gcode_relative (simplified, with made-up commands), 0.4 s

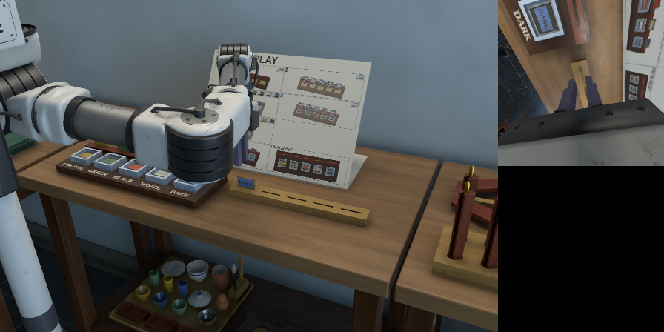R 629 -170 895, 0 0 -100, 99 16 0, 19. Base. Camera -128 -781 1377, 70 54 -46, 59 -80 -4

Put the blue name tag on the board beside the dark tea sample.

G91 G1 X0.3 Y-10.6 Z-15.0 A0.2 B0.0 C0.6 S18.8
